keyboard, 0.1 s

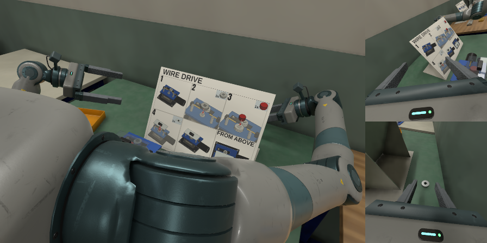R 301 515 736, -70 54 46, 55 0 84, 60. L -223 372 701, 93 30 22, 16 21 -96, 128. Base. Camera 1445, 1 60 80, 100 -2 0

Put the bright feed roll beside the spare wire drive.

R> a1 f1
